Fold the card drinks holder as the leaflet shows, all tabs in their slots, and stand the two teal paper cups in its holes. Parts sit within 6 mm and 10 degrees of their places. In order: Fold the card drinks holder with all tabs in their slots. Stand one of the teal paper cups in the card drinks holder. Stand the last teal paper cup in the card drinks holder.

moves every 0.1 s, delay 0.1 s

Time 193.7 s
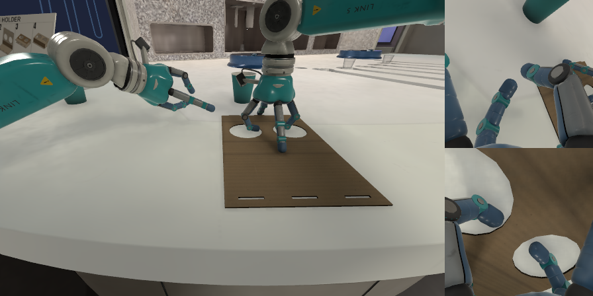C532 R531544343499600499600501500036t500473608i597500608m500523608r404500608e585483296 L483529360560541568535410524011t500512623i595500610m500488623r405500610e405524271 E500531

Rt500500502i494500505m500503502
Rm500504502 L500500500
Rt500499502i495500505
Rm500505502
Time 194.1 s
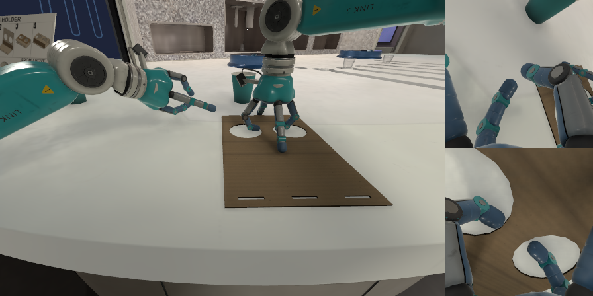C532 R531544343499600499600501500034t500474608i597500608m500522608r404500608e585483296 L483529359560541569532409526011t500512623i595500610m500488623r405500610e406526270 E500531

Rt500498503i495500504r504500503 L501500501
Ri496500503m500505503r503500503
Ri497500503
hold
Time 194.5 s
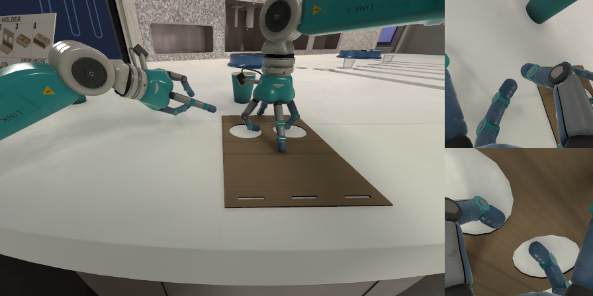C532 R531544343499600499600501500036t500474609i597500608m500524608r404500608e585483296 L483530359560541569532409526011t500512623i595500610m500488623r405500610e406526270 E500531

Ri498500502r502500502
hold
R502505498r501500501
R502501498
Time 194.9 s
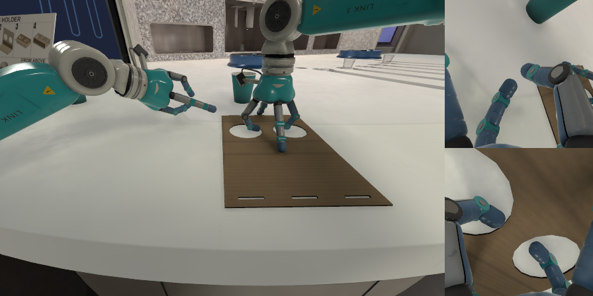C532 R531544343499600499600501500036t500474609i597500608m500524608r404500609e585483296 L483530359560541569532409526011t500512623i595500610m500488623r405500610e406526270 E500531

R502499498t500501501m500497501
Rt500503500i495500504m500493499r503500503
Rt500505499i493500506m500491497r506500505
Rt500505499i494500505m500492497r507500505
